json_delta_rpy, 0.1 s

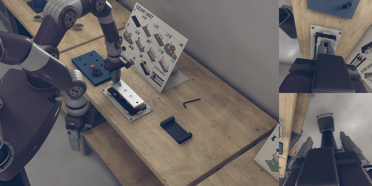R 285 -26 337, 0 0 -100, 0 -100 0, 94. L 212 551 80, 0 -1 -100, 64 77 0, 12. Base. Camera 660 -737 1256, -18 71 -68, 97 25 0

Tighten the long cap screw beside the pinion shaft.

{"left": {"position": {"x": -0.1, "y": 0.1, "z": 0.0}, "rotation": {"roll": -0.2, "pitch": -0.5, "yaw": -11.6}, "grip": 0.00}}
